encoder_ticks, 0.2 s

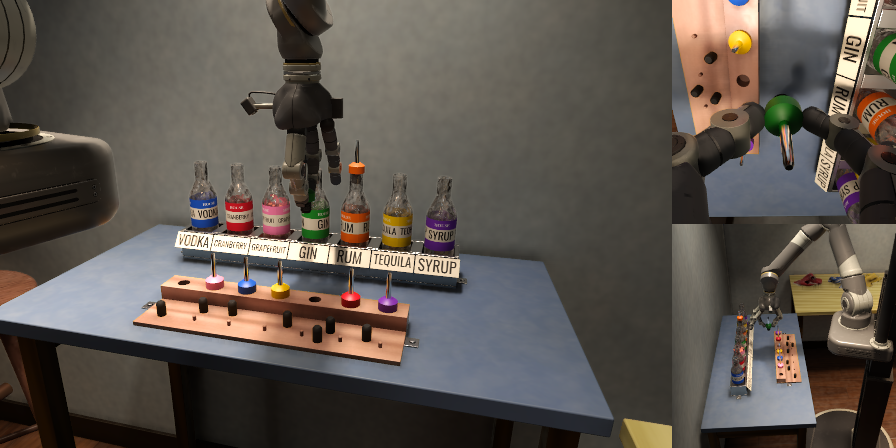R joints 55 33 53 123 -52 47 -6, 507 -78 212, 5 1 -100, 95 30 5, 27, tips 0 -26 175, 30 95 176, 0 24 178, -30 96 176. Torso joints 876. Camera -139 -516 406, 82 48 -31, 51 -86 1
2679,2420,2649,3444,1451,2583,1985,27,0,-26,175,30,95,176,0,24,178,-30,96,176,876

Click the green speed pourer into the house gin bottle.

2640,2431,2676,3371,1460,2665,1967,12,0,-17,172,30,96,176,0,7,172,-30,95,176,875
